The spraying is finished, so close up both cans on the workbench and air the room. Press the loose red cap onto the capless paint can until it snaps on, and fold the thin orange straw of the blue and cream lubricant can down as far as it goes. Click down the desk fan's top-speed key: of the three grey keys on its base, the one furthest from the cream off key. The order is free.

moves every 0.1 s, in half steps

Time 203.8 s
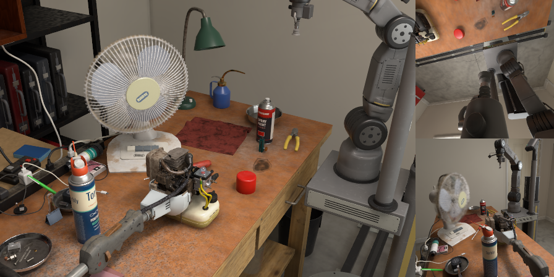C528 R567598600500600500551500586040e642594600

hold
R493514495
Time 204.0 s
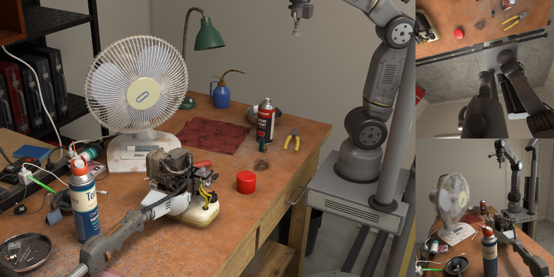C528 R567599600500600500551500586040e642594600

R486538487
R476562479
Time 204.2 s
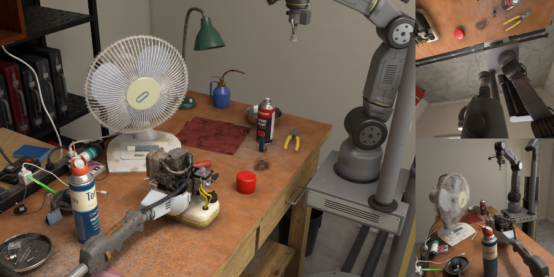C528 R565604598500600500551500586040e643594600

R469578471
R465588470
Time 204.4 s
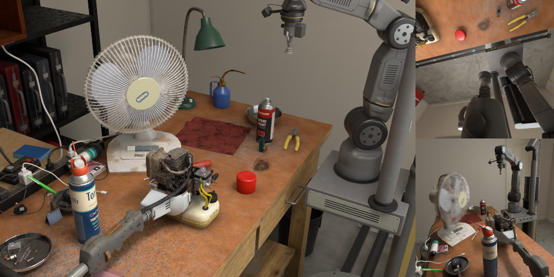C528 R561613594500600500551500586040e643594600

R465592470
R465592470
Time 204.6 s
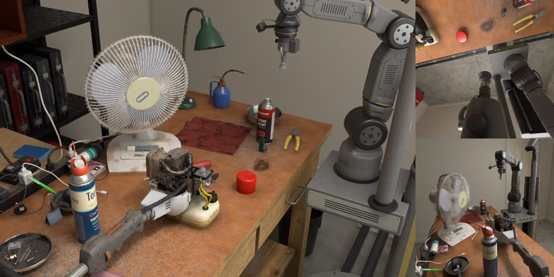C528 R557624591500600500551500586040e642594600

R465590470
R465590470
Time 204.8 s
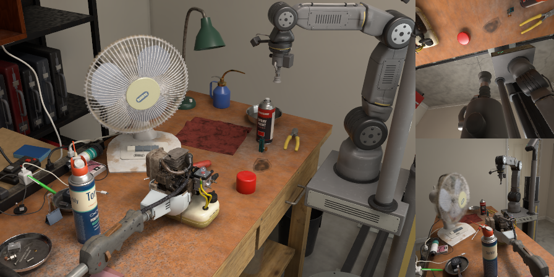C528 R553634588500600500551500586040e640594599

R465592470
R465592470
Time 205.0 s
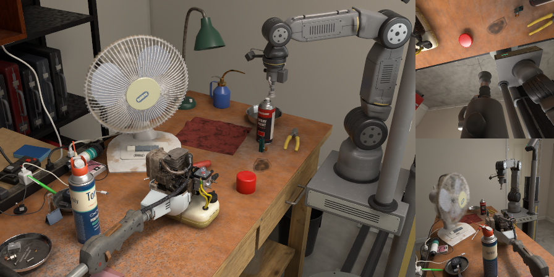C528 R549645584500600500551500586040e636593599

R467592471
R467590471
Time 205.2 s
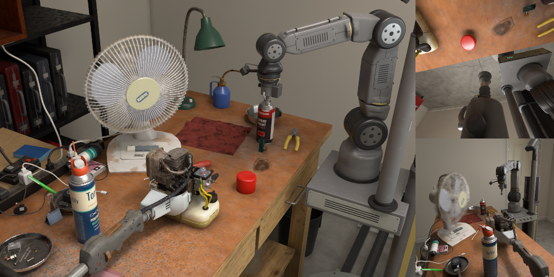C528 R546655581500600500551500586040e632593599

R467590471
R467592471
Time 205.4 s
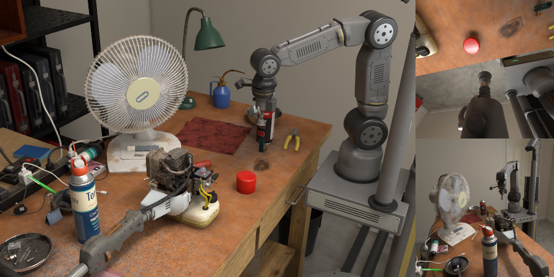C528 R542665577500600500551499586040e625594598

R466592472
R468592473
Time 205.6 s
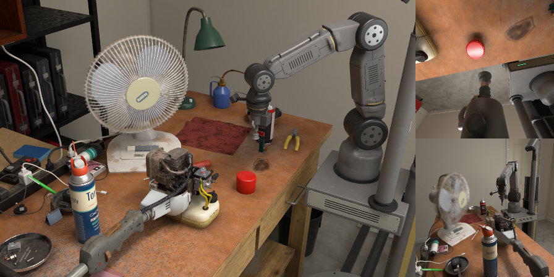C528 R538676574501600500551500586040e618595597

R470594474
R476584479
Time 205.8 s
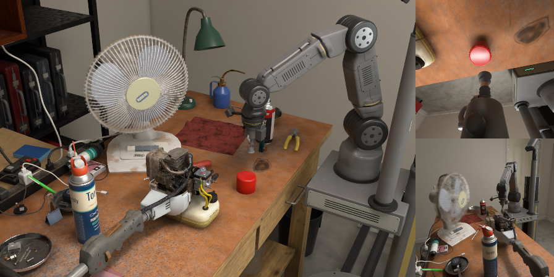C528 R535686571501600500551499586040e610596596

R484566487
R492540492
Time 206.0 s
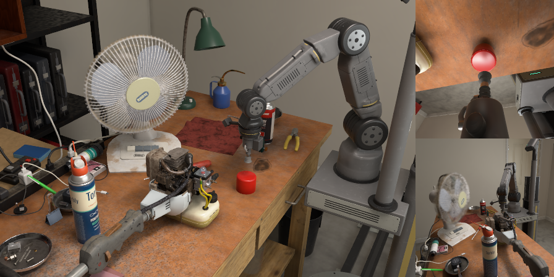C528 R534693570500600500551500586040e605598595

hold
hold
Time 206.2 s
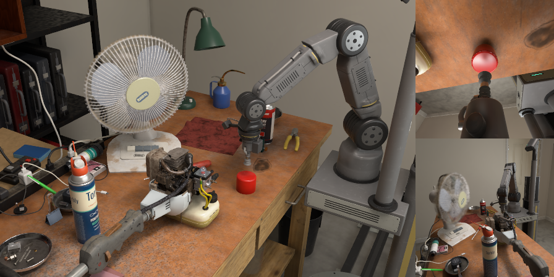C528 R534694570500600500551500586040e604599595

hold
R499504502500502500460
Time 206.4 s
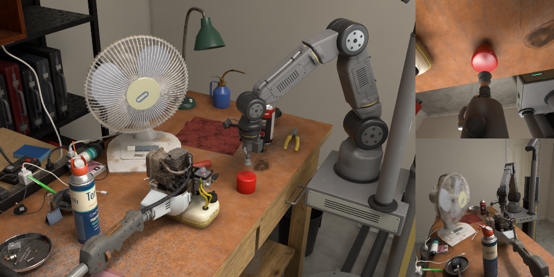C528 R534694570500600500551500586040e604599595

R500520500
R500536500500500500500
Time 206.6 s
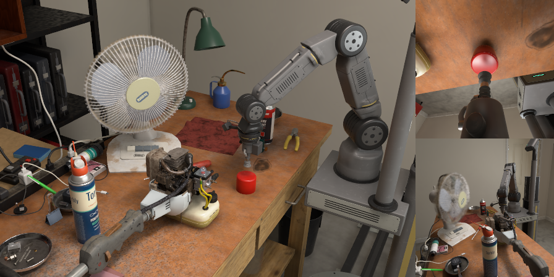C528 R534696570500600500552500586040e603599595

R500542500
R500540500
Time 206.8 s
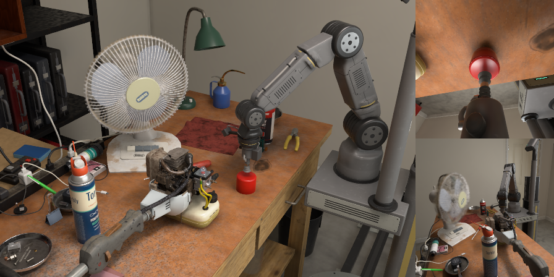C528 R534701570500600500551500586000e600600595

R500530500
R500520500
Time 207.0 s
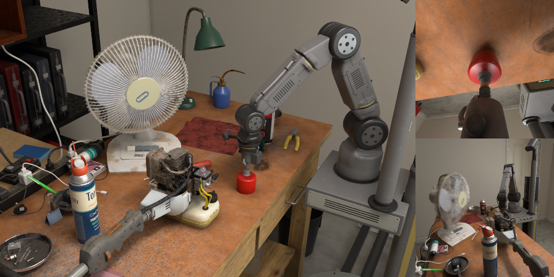C528 R533704570500600500552500586000e598601594

R500512500
hold
hold
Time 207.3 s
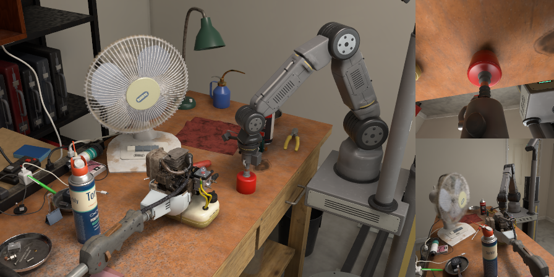C528 R533705570500600500552500586000e598601594

R503480508
R507454520
